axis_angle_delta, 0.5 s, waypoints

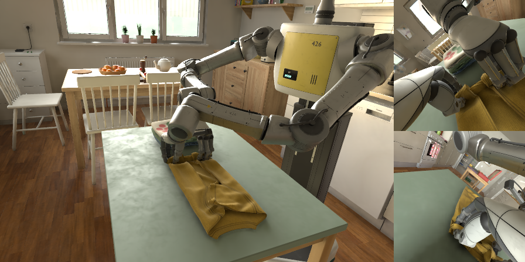R 530 -83 17, 3 12 -99, 20 97 12, 4, tips 18 44 132, 25 63 134, 6 65 134, -11 62 132. L 646 -113 17, -1 -8 -100, 21 97 -8, 4, tips 18 -45 131, 25 -64 135, 6 -65 135, -11 -61 132. Camera 1065 561 489, -56 -72 -41, -81 59 5

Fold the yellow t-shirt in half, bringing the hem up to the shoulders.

right position: 0.1 0.3 -0.3; rotation: 0.99 -0.16 0.00 1.8; gripper: 0.0; thumb: 0.1 1.9 -0.8; index: -0.2 -1.3 -0.5; middle: 0.0 -0.7 -0.3; ring: 0.0 -0.3 0.0
left position: 0.2 0.4 -0.4; rotation: -0.96 0.26 0.01 1.2; gripper: 0.0; thumb: 0.1 -1.7 -0.7; index: -0.2 1.4 -0.4; middle: 0.0 0.9 -0.3; ring: 0.0 0.2 0.0
